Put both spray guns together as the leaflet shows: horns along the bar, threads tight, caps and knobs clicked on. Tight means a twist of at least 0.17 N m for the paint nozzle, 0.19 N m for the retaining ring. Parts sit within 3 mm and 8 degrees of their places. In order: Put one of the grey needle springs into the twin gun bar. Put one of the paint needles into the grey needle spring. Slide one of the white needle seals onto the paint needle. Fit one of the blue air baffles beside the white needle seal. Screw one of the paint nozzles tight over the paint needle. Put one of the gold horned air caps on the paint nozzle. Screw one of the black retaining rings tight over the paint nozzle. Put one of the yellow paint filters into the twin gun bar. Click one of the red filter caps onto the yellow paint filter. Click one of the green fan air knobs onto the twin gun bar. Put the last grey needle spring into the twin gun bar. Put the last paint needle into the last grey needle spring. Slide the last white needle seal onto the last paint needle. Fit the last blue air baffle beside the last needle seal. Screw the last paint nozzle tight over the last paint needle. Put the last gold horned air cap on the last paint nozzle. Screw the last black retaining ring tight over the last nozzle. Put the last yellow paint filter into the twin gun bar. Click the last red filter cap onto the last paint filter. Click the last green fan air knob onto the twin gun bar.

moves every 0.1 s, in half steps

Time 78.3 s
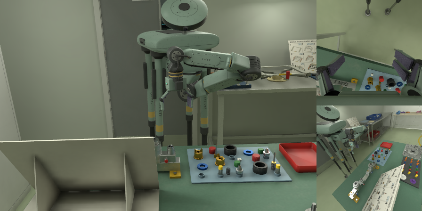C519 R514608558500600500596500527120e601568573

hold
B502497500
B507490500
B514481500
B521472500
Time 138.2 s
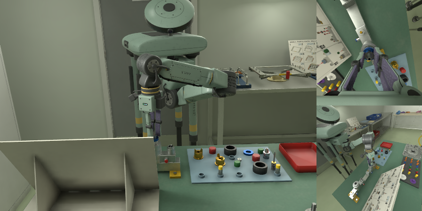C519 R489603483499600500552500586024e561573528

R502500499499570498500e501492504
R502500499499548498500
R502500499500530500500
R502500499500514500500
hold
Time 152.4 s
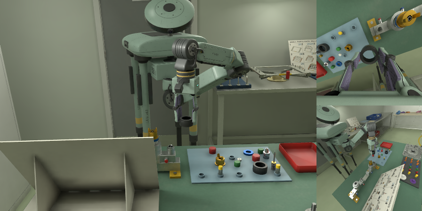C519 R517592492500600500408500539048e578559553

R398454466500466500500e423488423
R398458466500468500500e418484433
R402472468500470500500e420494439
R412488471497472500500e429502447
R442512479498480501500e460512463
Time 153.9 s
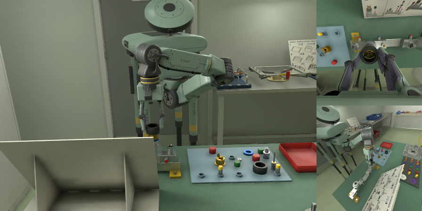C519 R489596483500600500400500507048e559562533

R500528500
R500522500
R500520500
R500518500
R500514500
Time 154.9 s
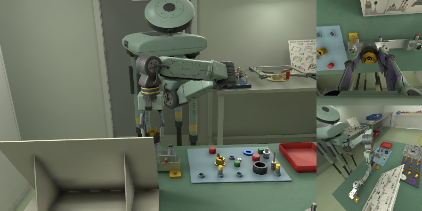C519 R489603483500600500401500513048e561566532

R502502499500584500500
R502502499500598500500
R502502499500604500500
R502502499500606500500
R502502499500606500500e499510496
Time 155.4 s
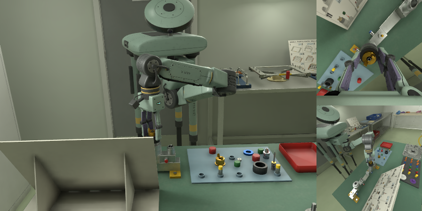C519 R489604483500600500443500582047e561573528

R502502499500606500500
R502502499500604500500e503496503
R502502499500606500500e501498502
R502502499500608500500e501492504
R502502499500608500500e501498502
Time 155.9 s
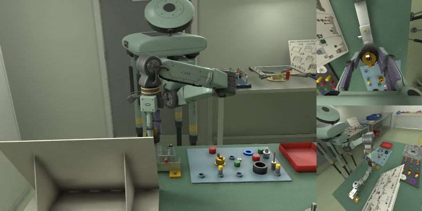C519 R489604483500600500533500594047e561573528

R502502499500606500500e502502499
R502502499500606500500e501498502
R502502499500606500500
R502502499500606500500e500502500
R502500499498606501500e501498502
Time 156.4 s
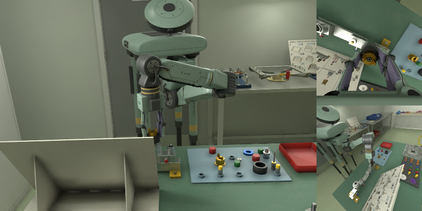C519 R489604483500600501596500529047e561574527

R502500499498606501500e504502502
R502500499498606501500e501498502
R502500499500604500500
R502500499500586500500
R502500499500564500510
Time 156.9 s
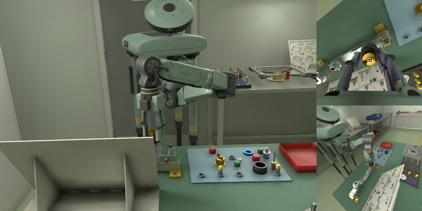C519 R489604483500600500583500444047e561575527

R502500499500524500508
R502500499500484500500
R500500500500438500500
R500500500500406500500e505466519
R500500500500390500500
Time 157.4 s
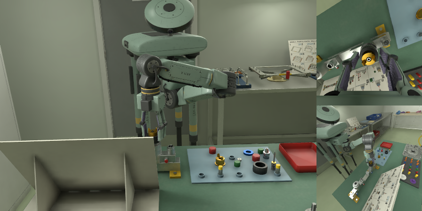C519 R489604483500600500594500466056e561573528

R500500500500386500500
R500500500500388500500
R500500500498388501500
R500500500498386501500e502488509
R500500500500386500500e501498502
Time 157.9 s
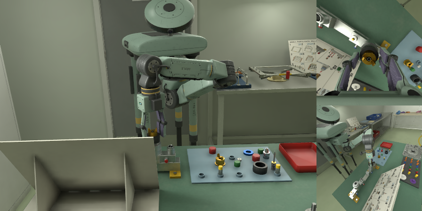C519 R489604483500600500579500561056e561564532

R500500500501386502500e500504497
R500500500500386500500e500496503
R500500500500386500500e500502500
R500500500500386500500e500496503
R500500500500388500500e502502499
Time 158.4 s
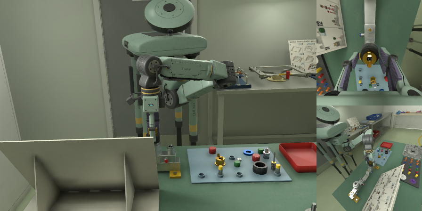C519 R489604483500600500492500600056e561565532

R500500500500386500500e501496502
R500500500500386500500e499500498
R500500500500388500500e500506497
R500500500500386500500e500504497
R500500500500386500500e499502498
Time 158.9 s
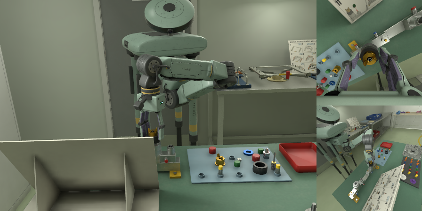C519 R489604483500600500411500546056e561565532

R500500500500386500500e498498501
R500500500500388500500e500502500
R500498500500386500500e500498500
R498500501500388500500e500500500
R500500500500386500500e500496503
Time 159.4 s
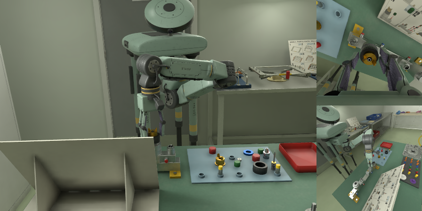C519 R489604483500600500414500450056e561565532

R500500500500388500500e500500500
R500500500500386500500e500498500
R500500500500392500483
R500500500500420500500
R500498500500452500500e500498503
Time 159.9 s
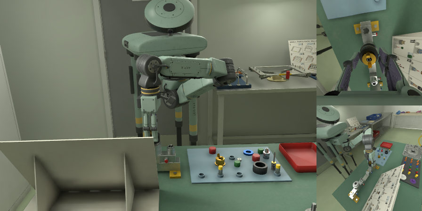C519 R489604483500600500487500401049e561562534

R500500500500478500500
hold
hold
R500500497500528500500
R500500497500558500500
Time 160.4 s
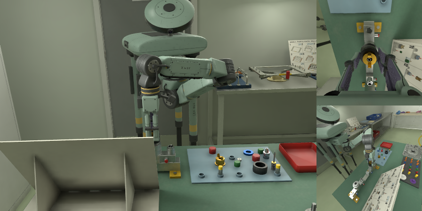C519 R489604483500600500491500400047e561563533

R499500498500584500500
R499500498500598500500
R500500500500608500500e501542476
R500500500500610500500
R500500500500610500500
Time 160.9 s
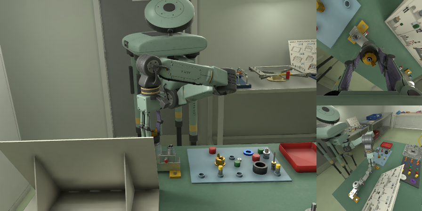C519 R489604483500600500419500441047e561572528

R500500500500610500500e500506497
R500500500500608500500
R500500500500608500500e501494504
R502500499502608499500
R503500500500608500500e500494503
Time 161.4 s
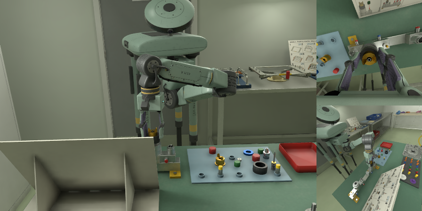C519 R489604483500600500406500533047e561573527

R503500500500608500500e501496502
R503500500500610500500e500500500
R503500500502608499500e500500500
R503500500500608500500
R503500500500608500500e500492503
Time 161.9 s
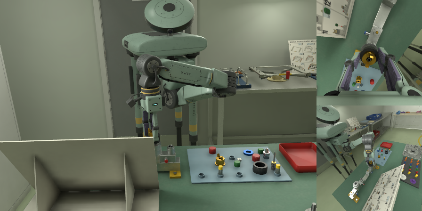C519 R488604483499600500473500596047e561574527

R503500500499606498500
R504500499499606498500e500494503
R504500499499606498500e498496501
R503500497499608498500e500500500
R503500497499608498500e501496502
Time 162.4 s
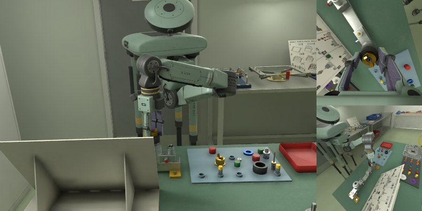C519 R488604483500600500563500578047e561573528

R503500497499608498500
R503500497499608498500e501494504
R503500497500610500500e501500502
R503500497500610500500e501494504
R503500497500606500500e501498502
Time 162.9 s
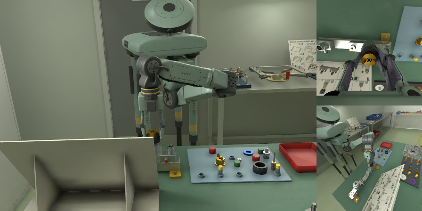C519 R489604483500600501600500493047e561573528

R502502496498604501500
R502500496498588501500
R502500496498566501510
R500500497500524500508
R502500499500482500500
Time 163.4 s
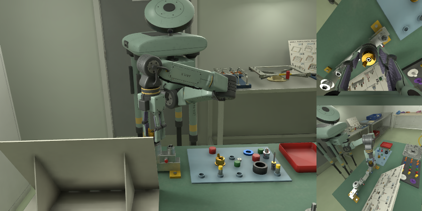C519 R489604483500600500575500434055e561576526

R500500500500438500500
R500500500500406500500
R500500500500388500500
R498500501500388500500e503460523
R498500501500388500500
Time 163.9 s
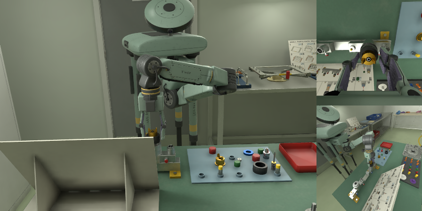C519 R489604483500600500600500505056e561569530

R500500500500386500500
R502500499500386500500e500484510
R500500500500386500500e501490507
R498500501498388501500e502504499
R500500500500388500500
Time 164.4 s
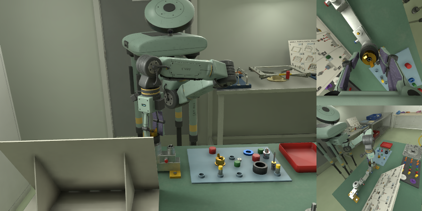C519 R489604483500600500549500587056e561564532

R500500500500386500500e502504499
R502498499500386500500e500502497
R500500500500388500500e503510495
R500500500500388500500e500498500
R498500501500388500500e500502500
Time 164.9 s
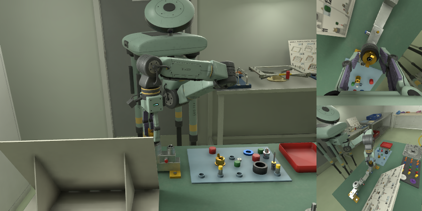C519 R489604483500600500453500588056e561565532

R500500500500386500500e500498503
R500500500500386500500e500502500
R500500500500386500500e500496503
R500500500500388500500e500502497
R500500500500386500500e501498502
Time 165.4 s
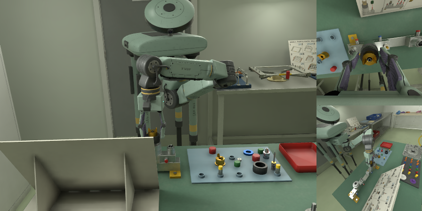C519 R489604483500600500400500507056e561565532

R500500500500388500500e500500500
R500500500500388500500e500496503
R500500500500388500500e499502498
R500500500500386500500e499506496
R500500500500384500500e500504497
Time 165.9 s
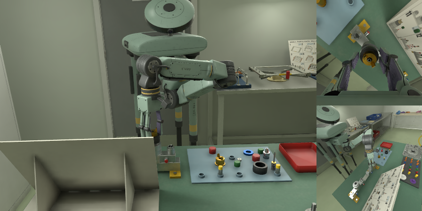C519 R489604483500600500439500421056e561565532

R500500500500390500483
R500500500500420500500
R500500500500454500500
R500500497500480500500
hold
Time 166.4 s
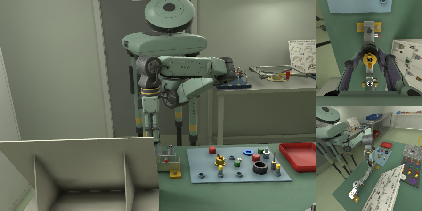C519 R489604483501600500496500400048e561561534

hold
R500500497500528500500
R500500497500558500500
R500500497501584502500
R500500497500598500500e504540479
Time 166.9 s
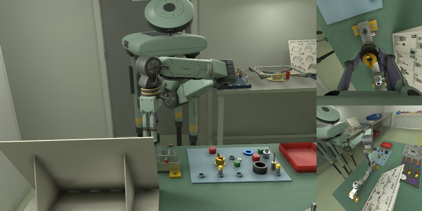C519 R489604483500600500464500407047e561564532

R499500498500608500500
R499500498500610500500
R500500500500612500500
R500500500500610500500e500520490
R500500500500608500500e499508496
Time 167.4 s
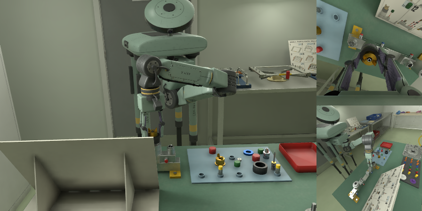C519 R489604483500600500403500476047e561573528

R500500500500608500500e500506497
R500500500500608500500e501498502
R500500500500608500500
R503500500500608500500e501496502
R503500500500610500500
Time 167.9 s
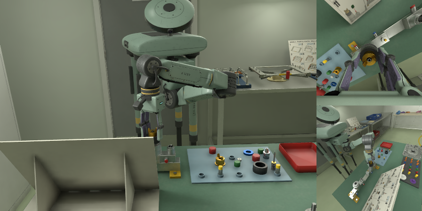C519 R489604483500600500424500566047e561573528

R503500500500608500500e500494503
R503500500502606499500e498496501
R503500500502610499500e500500500
R503500500500610500500e500498500
R503500500500608500500
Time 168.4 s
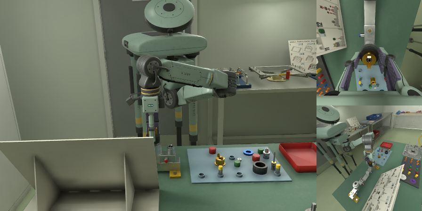C519 R488604483499600500512500599047e561573528

R504500499499606498500e500494503
R504500499499608498500
R503500497499608498500e499502498
R503500497500608500500e503498503
R503500497500608500500
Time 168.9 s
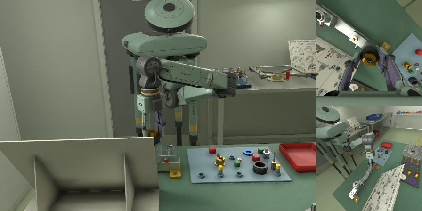C519 R489604483500600501588500548047e561574527

R503500497499606498500e503496503
R503500497497610500500e501498502
R503500497498606501500e501492504
R503500497500604500500e501498502
R503500497500588500500
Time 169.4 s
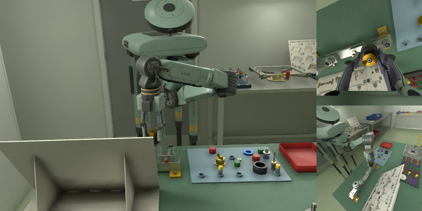C519 R489604483500600501590500457047e561573528

R502500496500566500510
R502500496500524500508
R500500497498484501500
R500500500498440501500
R500500500500408500500
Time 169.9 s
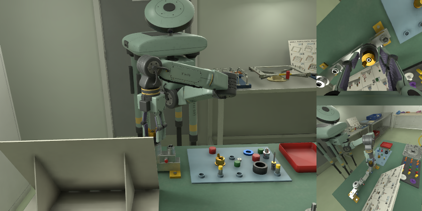C519 R489604483500600500586500448056e562574527

R500500500500392500500e502460522
R500500500500390500500
R501500502500390500500
R500500500500388500500e499480511
R500500500500390500500e499492506
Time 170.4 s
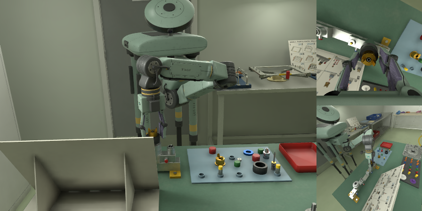C519 R489605483500600500591500541056e561565532

R500500500500390500500e500502500
R500500500500390500500e501498502
R498498501500390500500e502502499
R500500500500388500500e501498502
R500500500498392501500e502504499
